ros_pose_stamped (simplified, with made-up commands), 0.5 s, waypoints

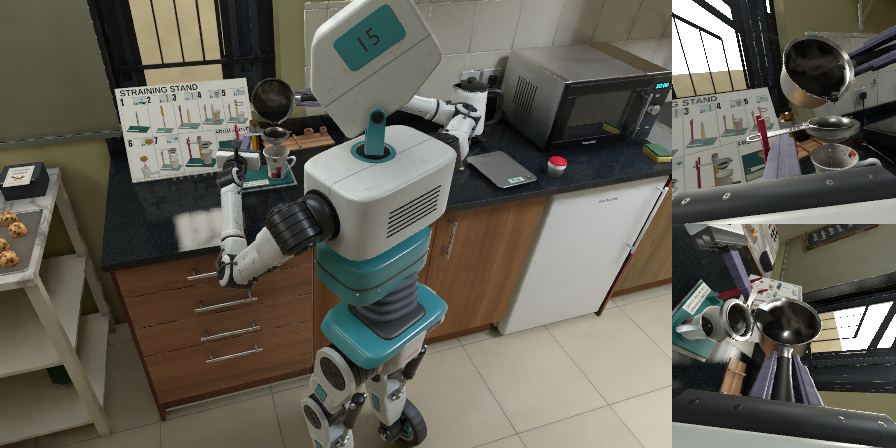R 615 -219 1184, 89 36 -28, 37 -20 91, 26. L 673 -46 1074, 71 -70 0, -70 -71 0, 0. Base. Camera -581 708 1850, 58 -53 -62, -66 -75 3
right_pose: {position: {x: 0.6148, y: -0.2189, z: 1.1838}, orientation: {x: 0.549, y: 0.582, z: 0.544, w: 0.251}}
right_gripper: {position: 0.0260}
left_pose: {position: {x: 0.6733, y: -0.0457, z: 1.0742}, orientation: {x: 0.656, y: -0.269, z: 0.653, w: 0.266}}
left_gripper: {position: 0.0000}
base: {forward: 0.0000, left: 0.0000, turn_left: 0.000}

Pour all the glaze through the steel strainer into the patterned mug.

right_pose: {position: {x: 0.6150, y: -0.2185, z: 1.1853}, orientation: {x: 0.543, y: 0.581, z: 0.550, w: 0.253}}
right_gripper: {position: 0.0010}
left_pose: {position: {x: 0.6729, y: -0.0456, z: 1.0747}, orientation: {x: 0.655, y: -0.269, z: 0.654, w: 0.266}}
left_gripper: {position: 0.0002}
base: {forward: 0.0001, left: 0.0000, turn_left: 0.000}
